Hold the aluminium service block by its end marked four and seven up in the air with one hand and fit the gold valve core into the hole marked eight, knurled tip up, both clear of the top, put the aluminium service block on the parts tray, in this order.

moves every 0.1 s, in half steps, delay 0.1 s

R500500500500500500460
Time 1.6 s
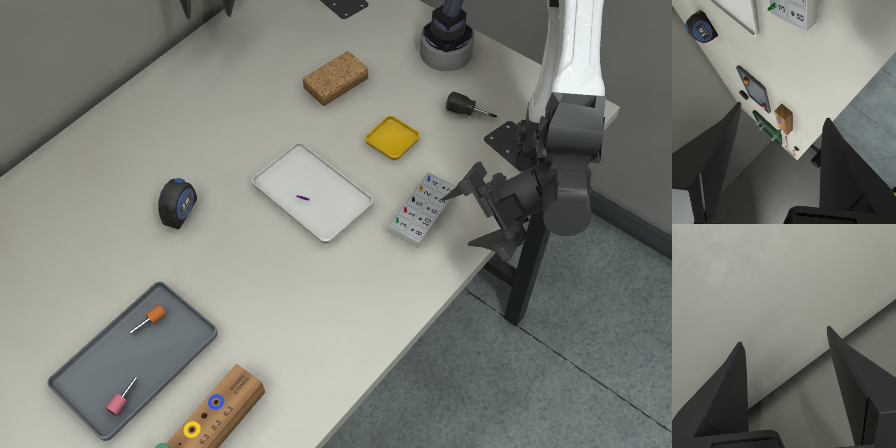C556 R435744521487591461413471461075 L535750415418558494545557432075

R505500497501496502460 L500498500501500497500
R515502490502488506460 L500496500500500493500
R532504479502472513480 L501494502499498484500
R552508463503454519500 L501492502497496473500
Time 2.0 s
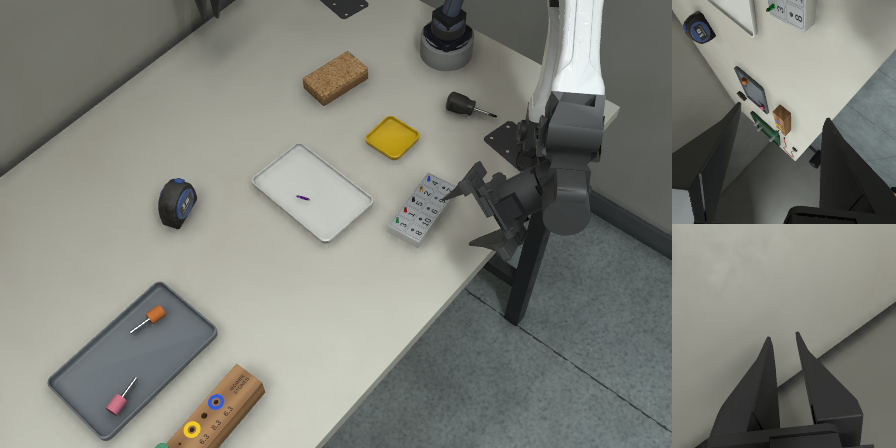C556 R437744520487591461415470457018 L535750415420560494547557432075

R568512451504440524500 L501492502496494464500
R577518442506432527500 L503490501494492461500
R581518437505426530500 L504492502491490461500
R581516435504424531500 L504492502488488460500
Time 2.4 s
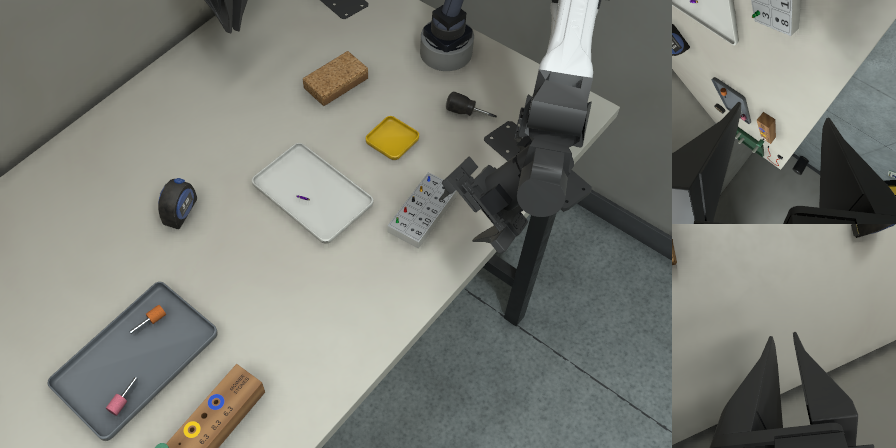C556 R446745513488590458435461434018 L536750416432572491558546433075

R583514433502424532500 L502490503485486462500
R583508433500424533500 L503488501481484464500
R585508432499424534500 L503488501476482468500
R588512433497424535500 L502492499474480472500
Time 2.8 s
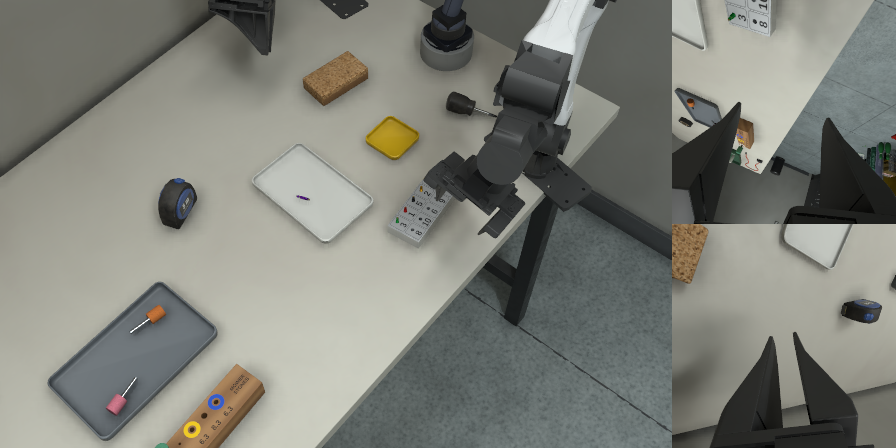C556 R462748501492589455485454412018 L536749416453586479573523435075

R589516432497424535500 L502492499476482478500
R591516431497424535500 L501492497477484484500
R591514428497424535500 L500494500482488488500
R591514428494424535500 L501496502487492492500
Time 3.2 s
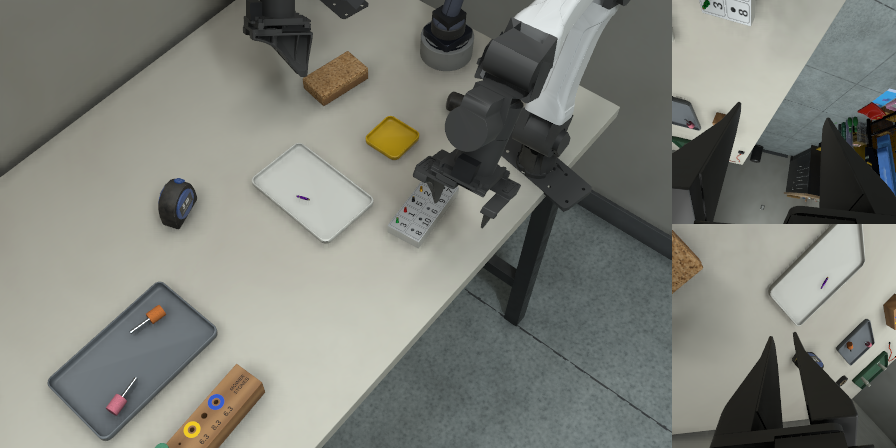C556 R478751490495587450534455418018 L537747416468587463581505441075

R593514430494424535500
R594514431493424536500
R594514431491424534500
R595514433490424535500
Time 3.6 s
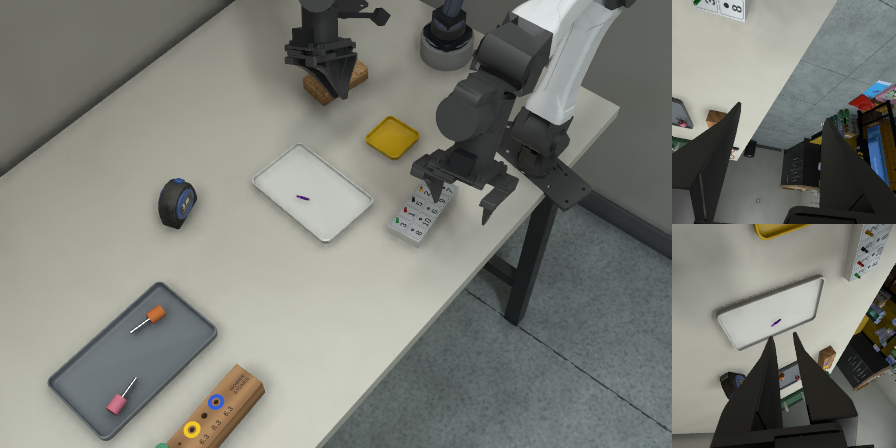C556 R493753478501584446575464444018 L537747416472587459582500443075

R594514436490426535500
R597514436487426535500
R595514437486426533500
R589514439485430532500
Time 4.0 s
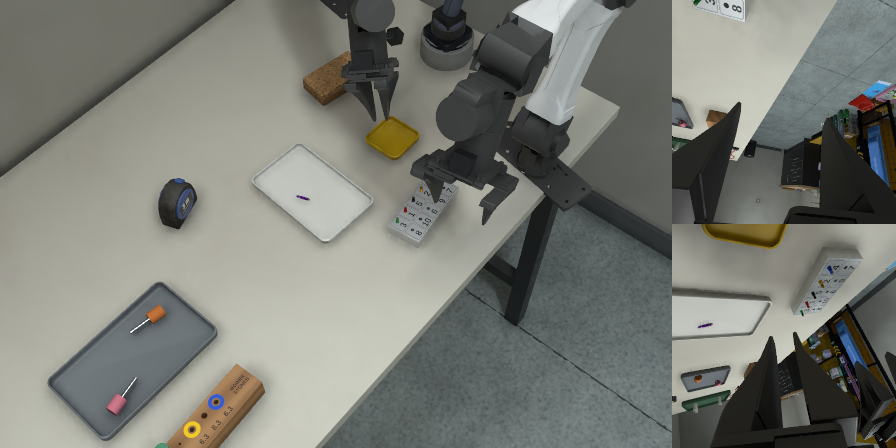C556 R510755467509581443597479485018 L537747416472587459582500443075

R579514446487440528500
R567512453489448524500
R554510465490462518500
R538508478493472512500
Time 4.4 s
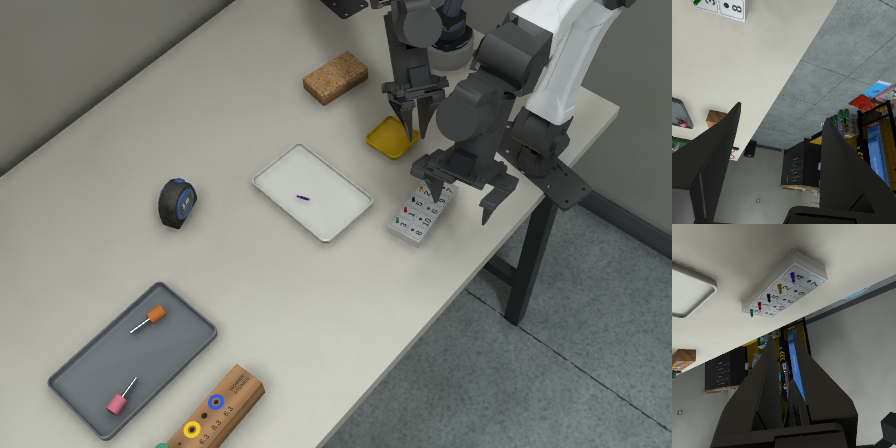C556 R521757460516579441598494517018 L537747416472587459582500443075

R523506487497484507500
hold
hold
hold
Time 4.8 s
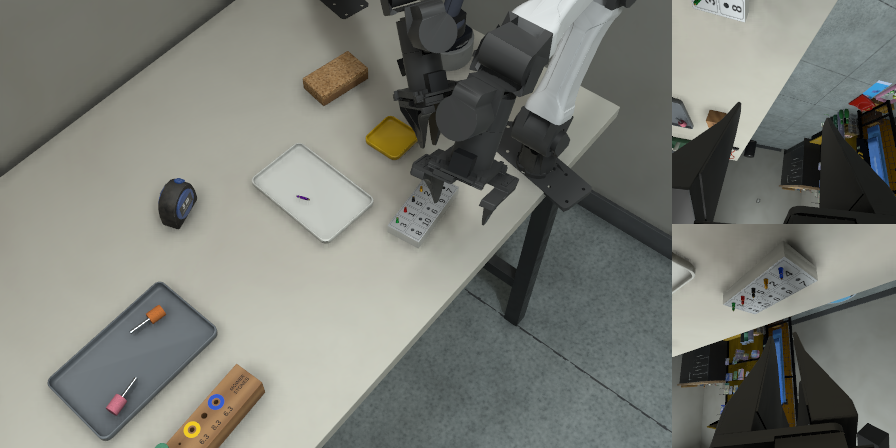C556 R525758457518579441596500529018 L537747416472587459582500443075

R497512492503502498500
R491526482505504497500
R488544474509506496500
R482556469513508494500
R482558466510510493500
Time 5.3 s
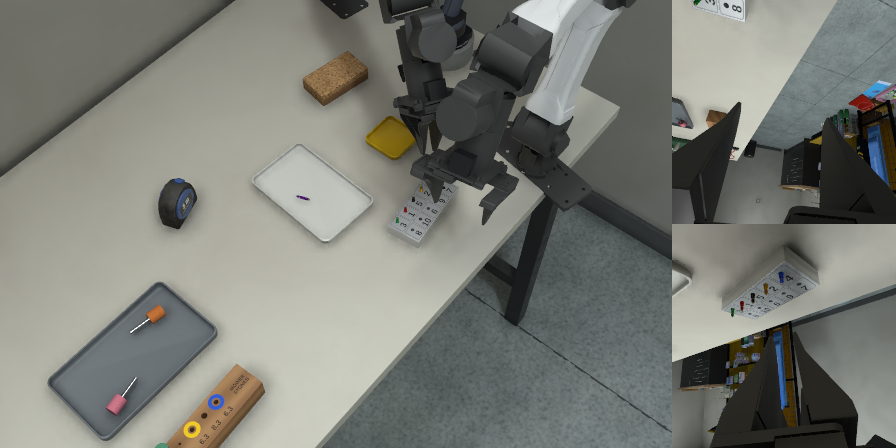C556 R525761454518580443596498527018 L537747416472587459582500443075

R486554471507508493500
R491550482507506496500
R495546492
R499536496
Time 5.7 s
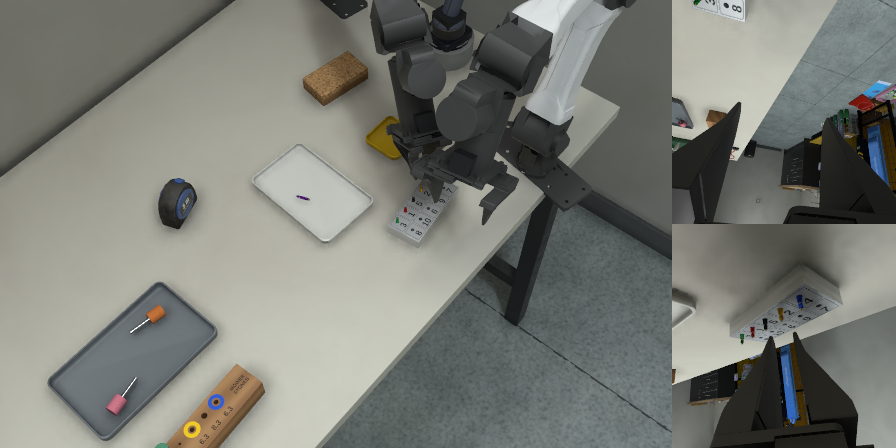C556 R522771450518582446597493522018 L537747416472587459582500443075

R501524497502500499500
R499516498
hold
hold
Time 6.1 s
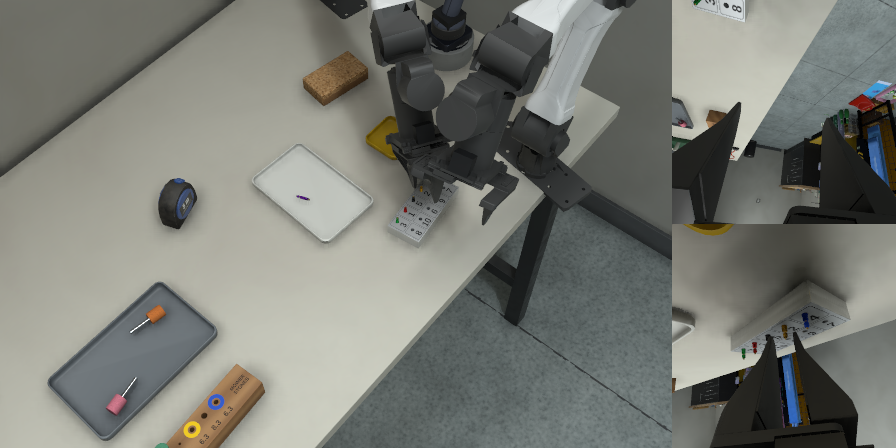C556 R522775449518583447597493522018 L537747416472587459582500443075

hold
R504506495501500497500
R506506491498498497500
R503508493499500498500
R501514497502500499500
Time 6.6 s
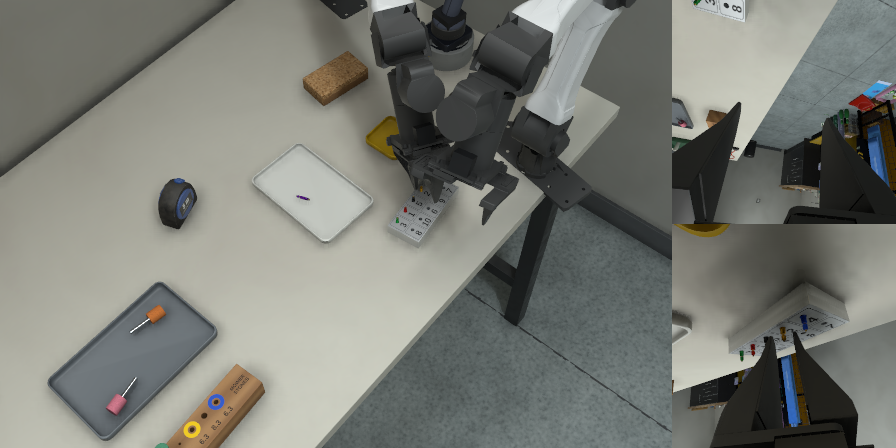C556 R523775449519582447597492523018 L537747416472587459582500443075

hold
R504510499
hold
R498504497500500500482
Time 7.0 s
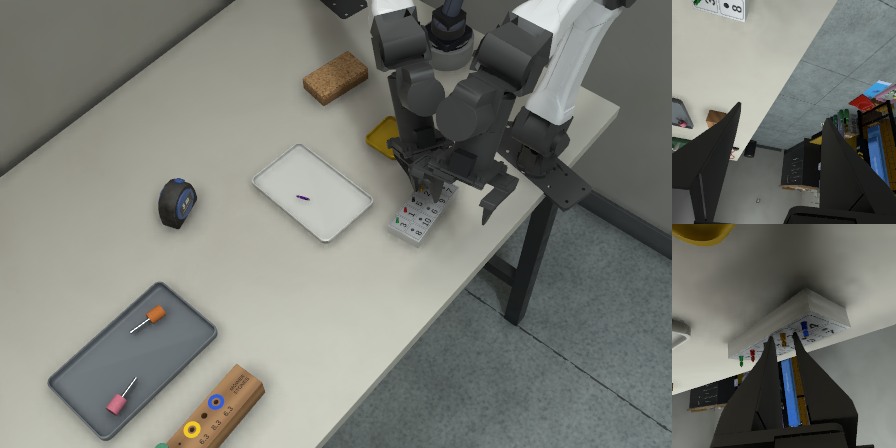C556 R523776449519583448597492523018 L537747416472587459582500443075

hold
hold
hold
hold
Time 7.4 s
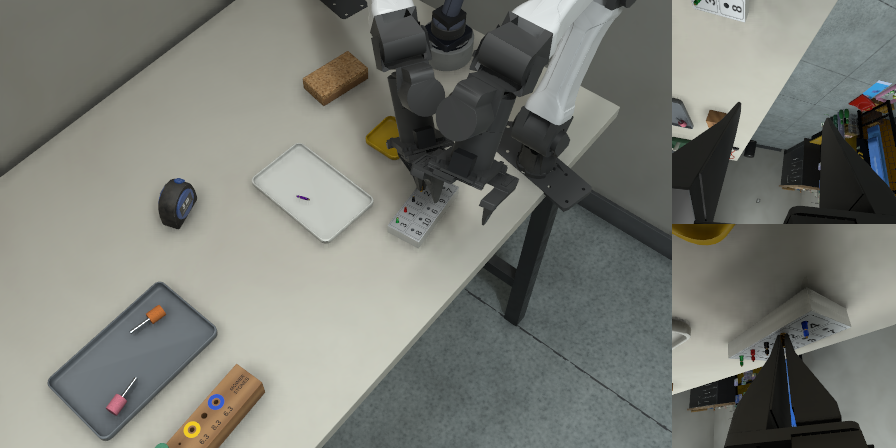C556 R523776449519583448597492523004 L537747416472587459582500443075

hold
R501486497499500498500
R501468497
R499452498497500499500
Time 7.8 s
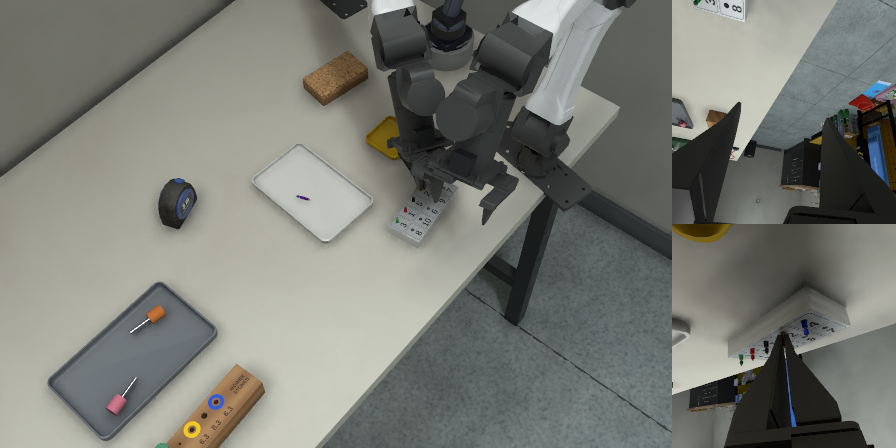C556 R523776449519583447597492523004 L537747416472587459582500443075

R492440503 L499502503
R473426518 L500508514500498500500
R450416533499500498500 L500516529501498497500
R425418549497504499500 L499526553
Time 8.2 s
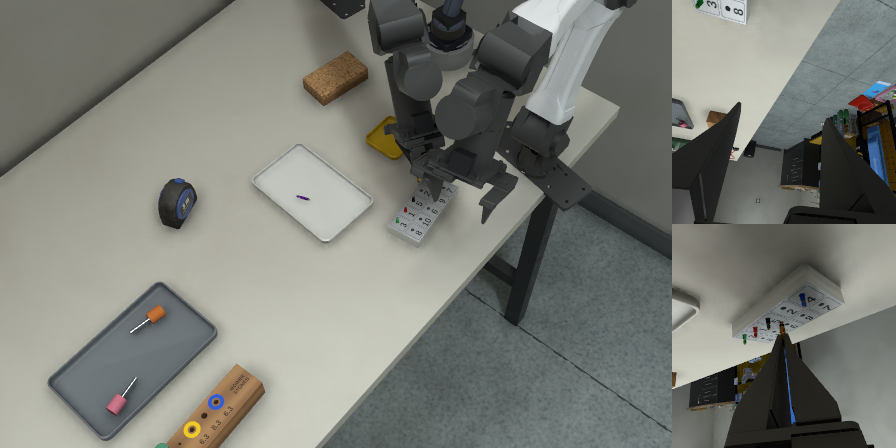C556 R520767451519583448597492523004 L537748418472587459582500443075

R408432560497508499500 L499534575501498497500
R401450575502510499500 L497542593499498498500
R401462582504512499500 L492546601494498499500
R397466584503512498500 L490548602491498501500
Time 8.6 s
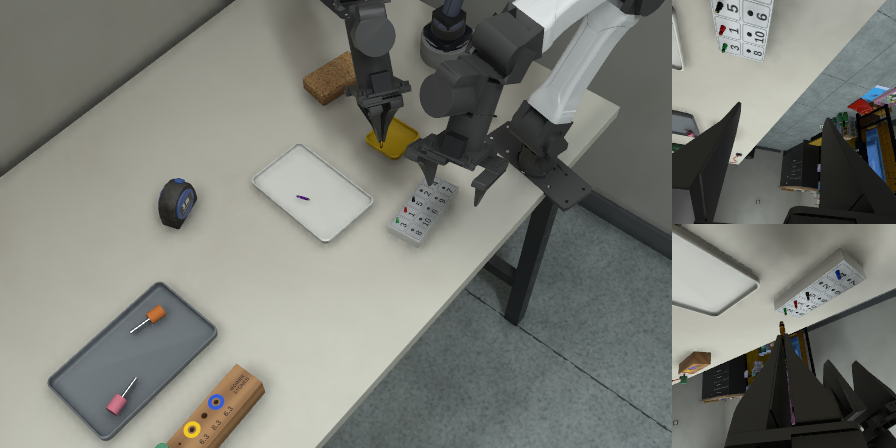C556 R504755460517582446598492518004 L536753430473587459583499444075

R396464582502512499500 L491546599489500505500
R399462576499512498500 L494538583488500508500
R406462569499510498500 L495530565489502509500
R419466563499508498500 L497522547
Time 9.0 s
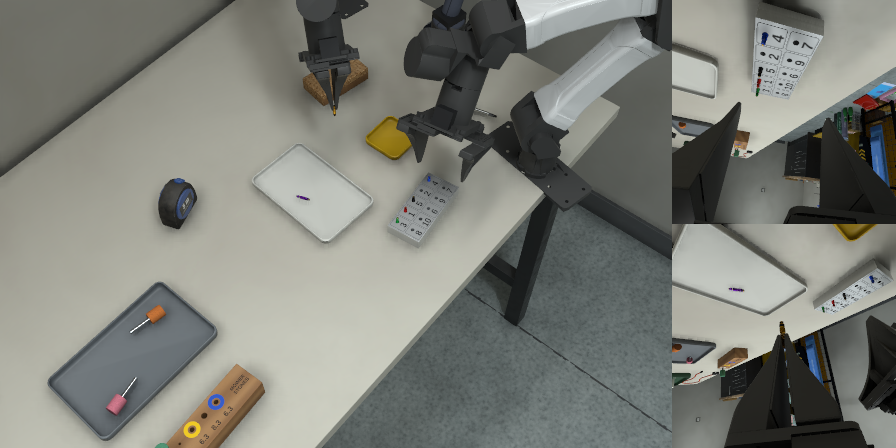C556 R487749473513582445599491511004 L533760447470583454583499444075

R432474554500508500500 L501518531495500503500
R453482541 L501510516
R468490528502504499500 L504506507
R482494517
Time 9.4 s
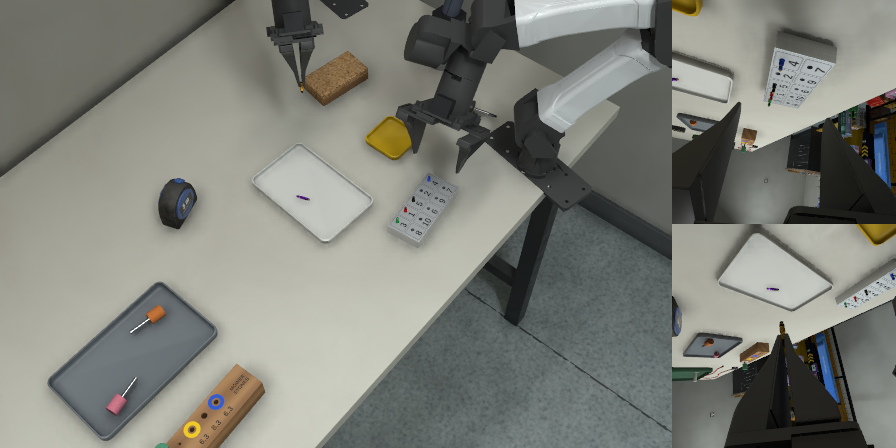C556 R476745481511582444599491507004 L532762452467581452582500443075

hold
hold
hold
L502514496499502498500
L502526492502504499500
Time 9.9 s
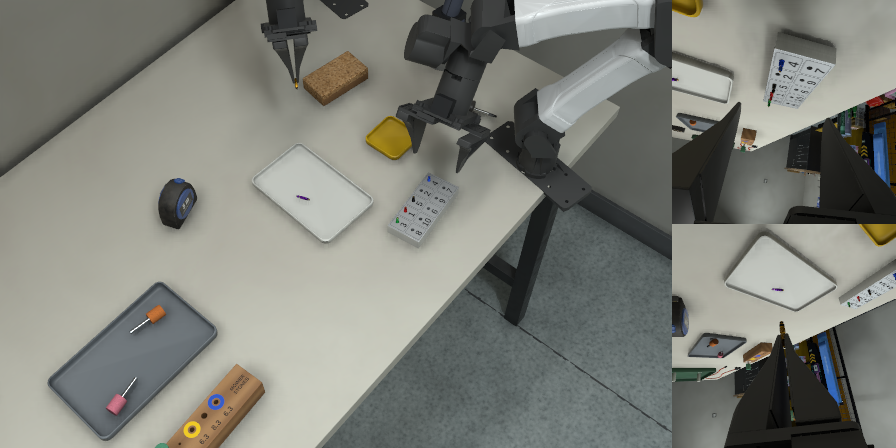C556 R474745482511582444599491506004 L533763452467581452582500443075

L500544486502506496500
L501558480504506495500
L502562482504506495500
L503562486504506495500
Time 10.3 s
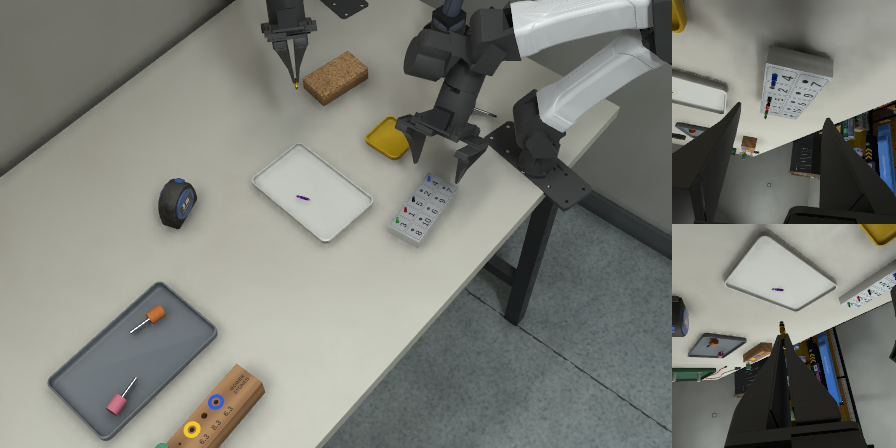C556 R474745482511582444599491506004 L533767450467582453581499442075

L502552492
L502542496
L502532499
L503522501
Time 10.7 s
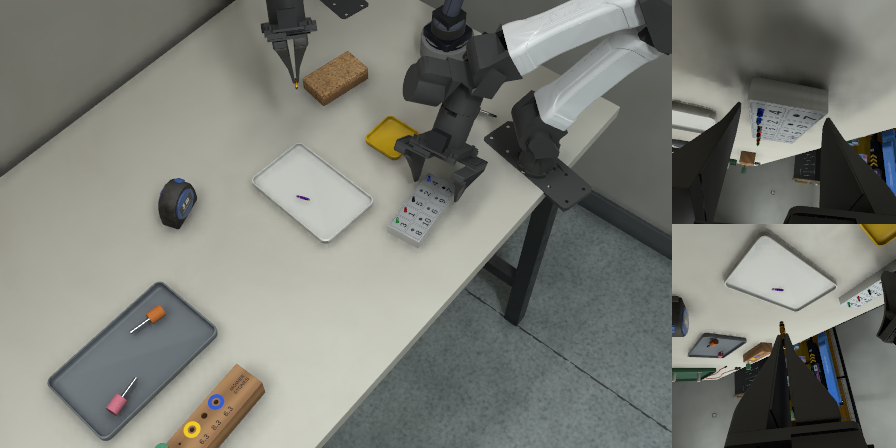C556 R474745482511582444599491506004 L533778448468583455579498439075

L502514499
hold
hold
L501504502500500500460
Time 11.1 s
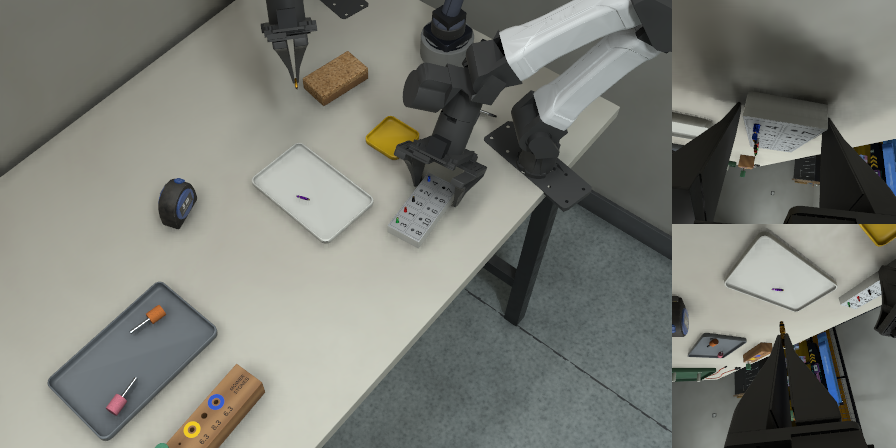C556 R474745482511582444599491506004 L533780448468583455579498439075

L501504502500500500460
L503504501500500500460
L500504500500500500490
L501504502502500499490
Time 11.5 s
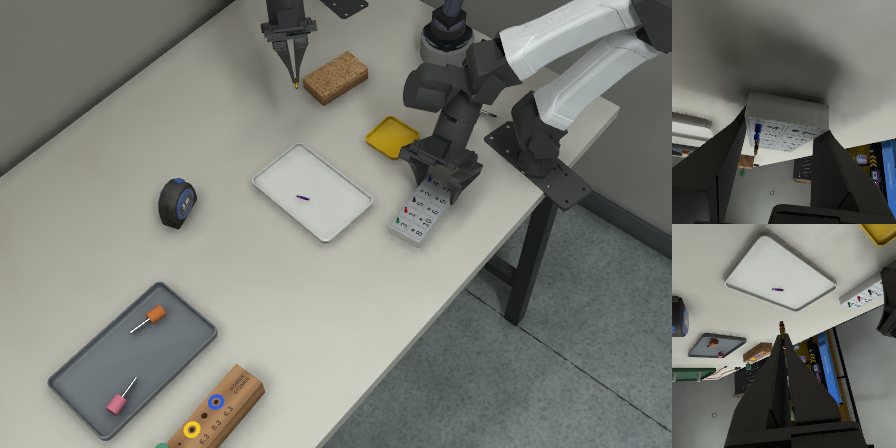C556 R474745482511582444599491506004 L533780448468583455579498439059

L500504500502500499490
L501504502
hold
hold
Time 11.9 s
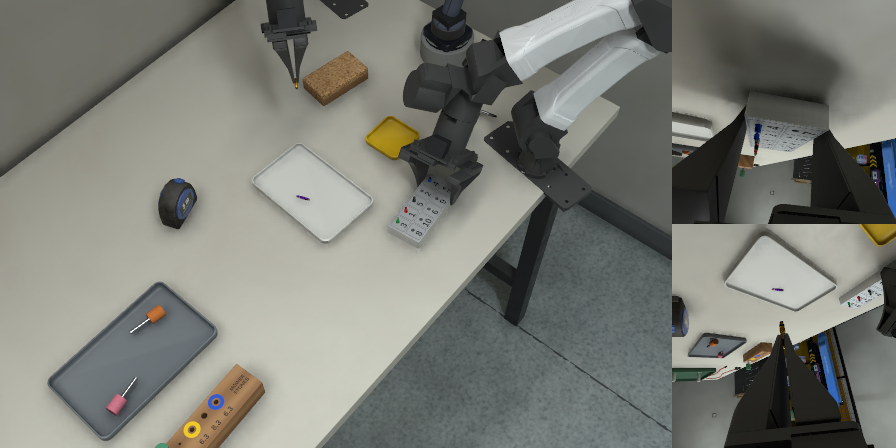C556 R474745482511582444599491506004 L533780448468583455580498440060

hold
hold
L493490497498500504500
L487474494496498508500
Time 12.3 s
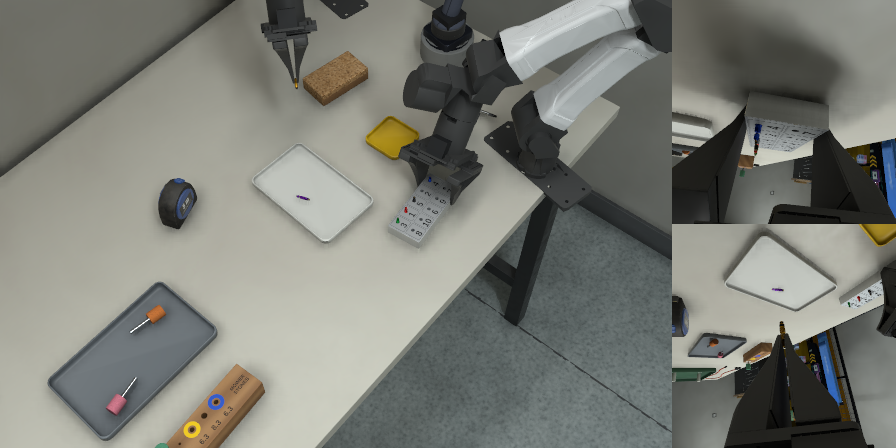C556 R474745482511582444599491506004 L533780448468583455580498440060

L482456490495498511500
L473438489493498514500
L458418494492504520500
L446408497493510522500
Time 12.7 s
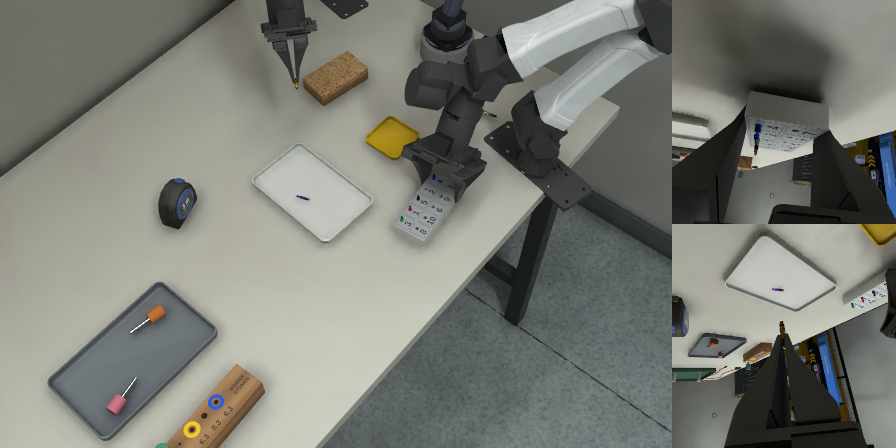C556 R474745482511582444599491506004 L535778448469584455579497439060

L442412502494518520500
L439424506493524519500
L437434510493530519500
L434440512493534519500
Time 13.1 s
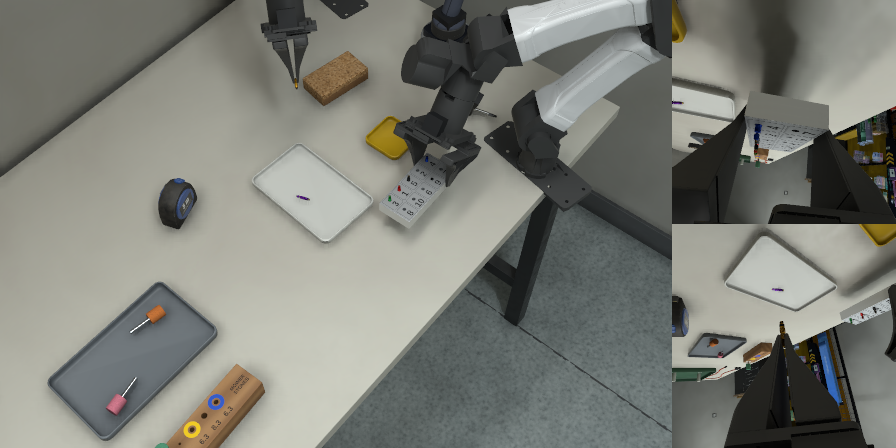C556 R474745482511582444599491506004 L530768450462583459573500432060

L431446512493536519500
L428452514494538520500
L428454514495540522500
L426454515495540522500
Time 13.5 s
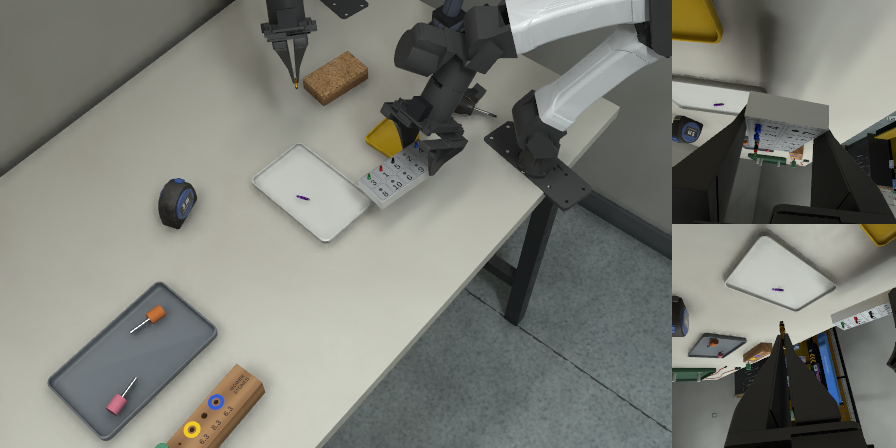C556 R474745482511582444599491506004 L524764454454583469556500417060

L423454514495540522500
L423454510494540523500
L422454513495540525500
L423454514495540525500
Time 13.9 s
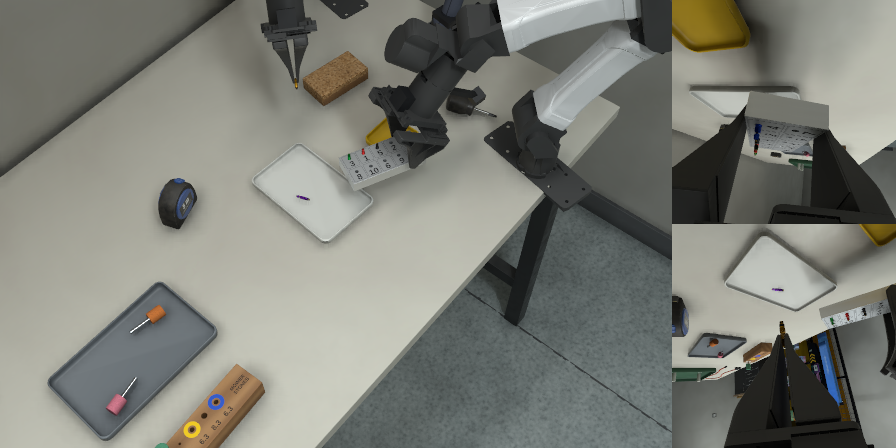C556 R474745482511582444599491506004 L518762457447583482534501406060

L423452517496540524500
L423452517496540524500
L424452519498542525500
L424452519498542525500
